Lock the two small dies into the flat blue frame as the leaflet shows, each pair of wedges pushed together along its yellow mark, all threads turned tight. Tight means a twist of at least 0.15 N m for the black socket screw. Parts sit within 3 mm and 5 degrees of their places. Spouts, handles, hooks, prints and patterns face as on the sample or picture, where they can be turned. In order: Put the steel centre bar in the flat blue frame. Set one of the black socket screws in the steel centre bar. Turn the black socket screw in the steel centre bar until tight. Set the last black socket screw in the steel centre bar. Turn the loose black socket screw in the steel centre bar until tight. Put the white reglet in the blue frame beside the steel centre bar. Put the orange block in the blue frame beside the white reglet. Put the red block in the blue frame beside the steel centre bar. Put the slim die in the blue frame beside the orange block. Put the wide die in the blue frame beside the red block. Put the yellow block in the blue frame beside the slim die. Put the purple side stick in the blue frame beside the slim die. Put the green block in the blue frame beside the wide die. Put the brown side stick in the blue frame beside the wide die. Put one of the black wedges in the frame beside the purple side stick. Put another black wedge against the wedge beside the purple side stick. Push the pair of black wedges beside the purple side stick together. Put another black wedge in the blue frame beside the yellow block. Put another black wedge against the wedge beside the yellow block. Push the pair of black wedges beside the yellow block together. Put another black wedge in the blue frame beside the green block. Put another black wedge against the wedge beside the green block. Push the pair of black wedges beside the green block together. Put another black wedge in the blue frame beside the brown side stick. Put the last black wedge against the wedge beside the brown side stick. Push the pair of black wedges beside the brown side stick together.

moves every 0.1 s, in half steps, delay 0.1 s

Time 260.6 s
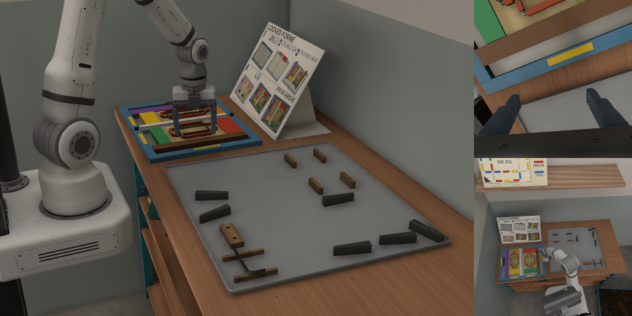C526 R474655601500600501600500508088e427530553

R528496387497508500500
R530496386497508500500
R530496386497508500500
R530498386500508500500
R528500387500508500500
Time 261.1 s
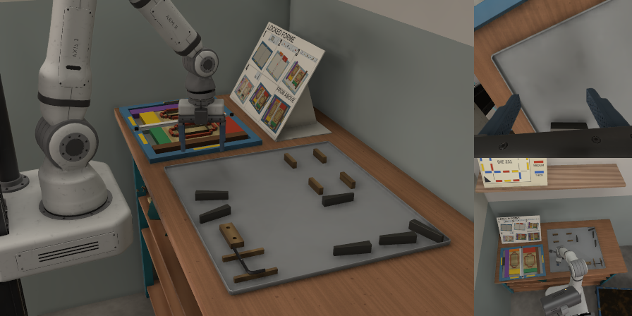C526 R480655575500600500600500501088e425528543

R527506390500508500500
R524516409497508500500
R518528438497508500500
R511526468
R505514487
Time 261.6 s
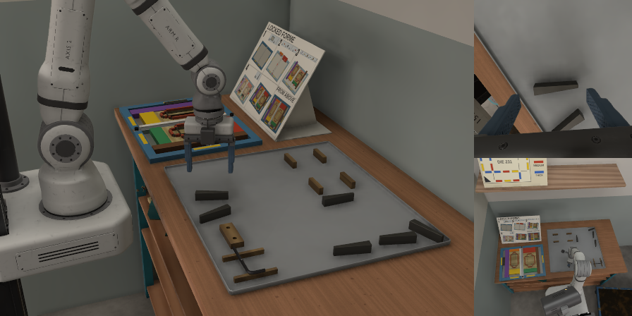C526 R486659550500600501600500494088e428529537

hold
R500500500
hold
hold
hold
R500516500
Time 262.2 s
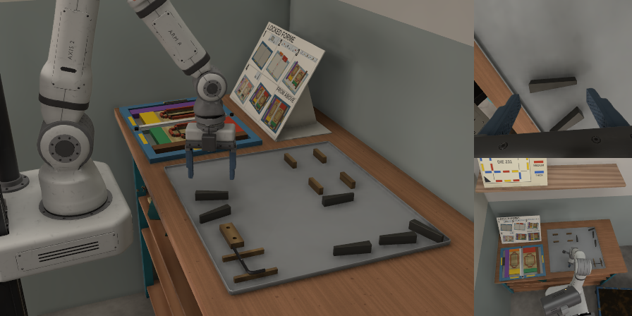C526 R486660549500600500600500494088e429529538

R500534500
R500542500
R500538500
R499532498
R500526500
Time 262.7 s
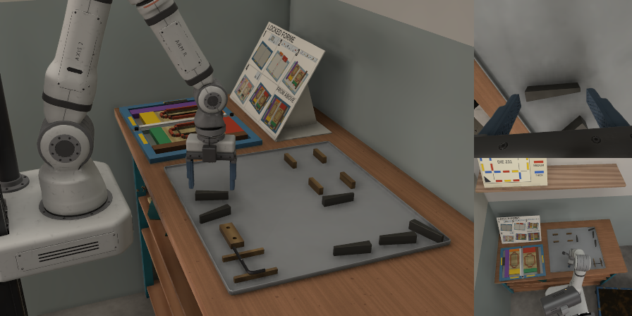C526 R486668549500600500600500494088e437531539

R500514500
hold
R500500500
hold
hold
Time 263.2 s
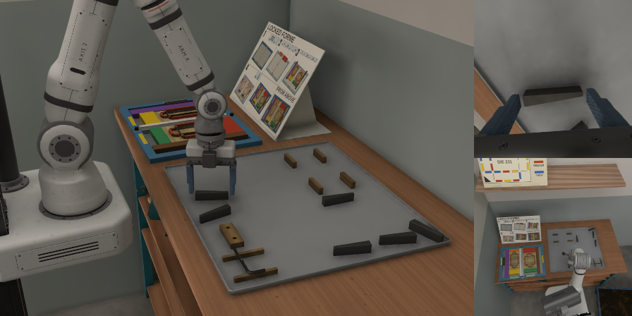C526 R486670549500600500600500493088e439532540

hold
R500500500500500500487
hold
hold
hold
R500494500
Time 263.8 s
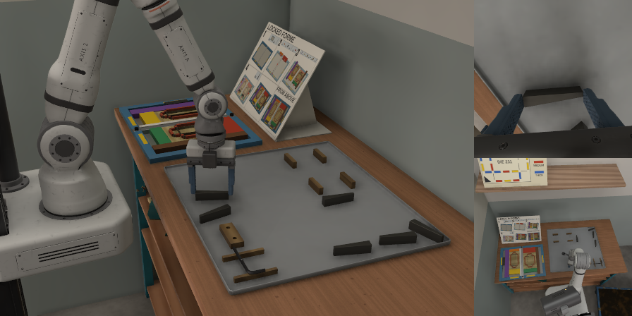C526 R486670549500600500600500494080e440532540

R500472500500504500492
R498446504500508500500
R488426521500518500500
R475422545500526500504
R462444574500526500500
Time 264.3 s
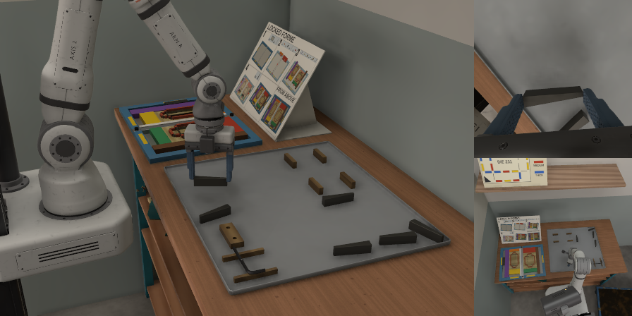C526 R484658553500600500598500482079e425528538

R451474593500524500500
R447494606500522500500
R444500608500524500500
R443500609501524502500
R443502609501524502500
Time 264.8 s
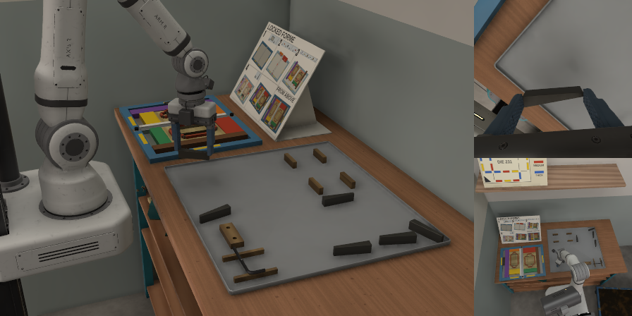C526 R471654579501600499593499462079e419528542

R444500608501524502500
R444500608500524500500
R444500608502524499500
R445502610503524500500
R444502608501524502500
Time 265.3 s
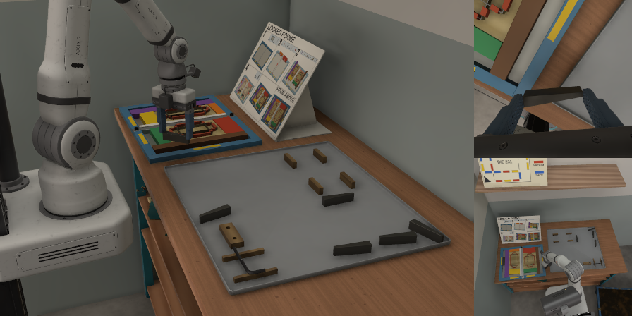C526 R457654606501600499583499444079e420529552

R444502611501524502500
R444502611500524500500
R444502611503524500500
R444502608501524502500
R445502610501524502500
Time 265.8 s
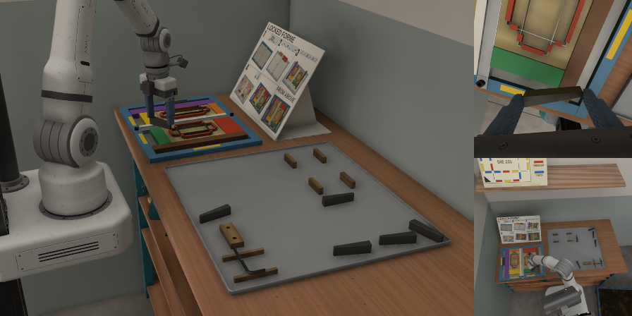C526 R443654633500600500569500428079e420533568

R445502610500524500500
R444502611502524499500
R443502609502524499500
R444504608501522502500
R447514606501522502500
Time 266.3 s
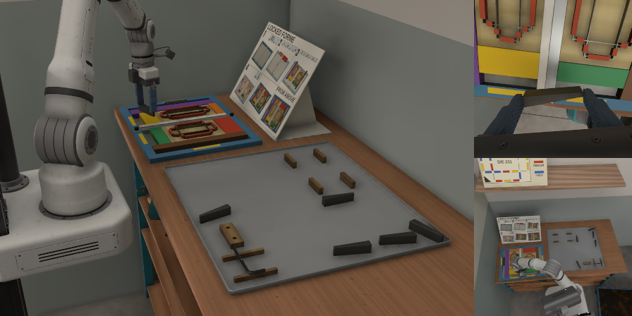C526 R429654660500600499553499415079e416542586

R452524595501524502500
R466536566502524499500
R483540534502520499500
R495530511
R501512504501504502500
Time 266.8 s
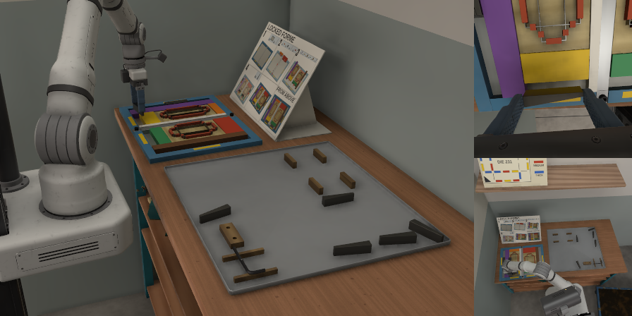C526 R422662675500600500537500407079e414551599

hold
hold
hold
R497506500
R496514501500502500500
R496518501
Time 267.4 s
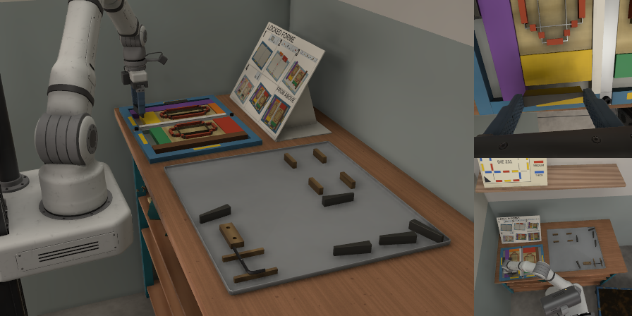C526 R421663675500600500537500407079e414552600

R498516501
R502516499
R502518499
R500518500
R500516500
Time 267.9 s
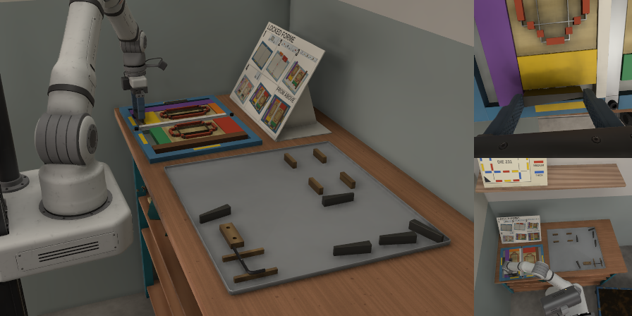C526 R421668675499600500536500407079e414554602

R503510500
R508504501
R507500503
hold
hold
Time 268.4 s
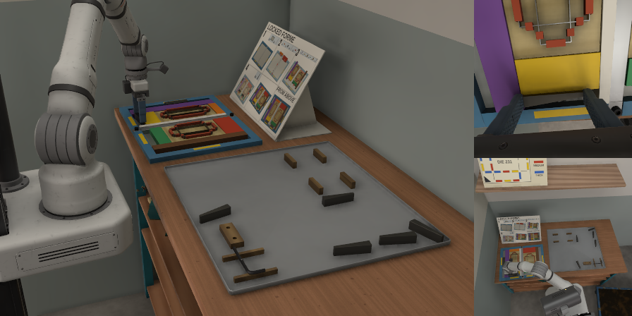C526 R422670675499600500537500407079e415555602

R500498500500500500500
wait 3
R500500500500500500510
R500500500500500500509
hold
hold
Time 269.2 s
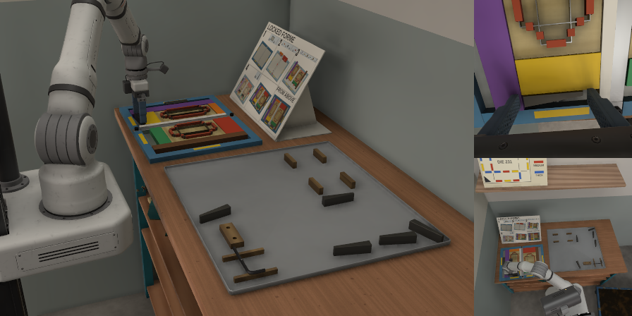C526 R422670675499600500537500407088e415555603

hold
R500498500
R500486500500500497500
R500464500500494497500
R503446490500486500500
R515444470501474502500
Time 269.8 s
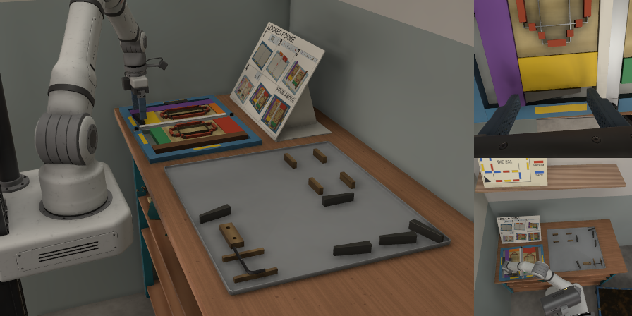C526 R422666675500600500539500408088e414553601

R527456442500468500500
R538472415500468500500
R546486399500470500500
R550494391498470501500
R550496391498468501500
